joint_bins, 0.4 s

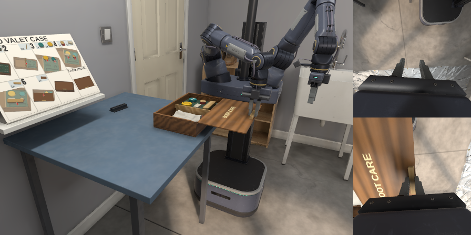R joints -26 78 34 54 -51 77 -119, 502 172 84, 0 -2 -100, -1 100 -2, 13. L joints 27 12 2 113 -25 49 -107, 359 384 142, 0 0 -100, -99 14 0, 40. Torso joints 538. Base. Camera 1480 320 451, -81 -44 -39, -48 88 1

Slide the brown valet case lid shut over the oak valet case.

139 123 135 143 123 119 132 1 128 128 128 128 128 128 128 92 128 128 128 128
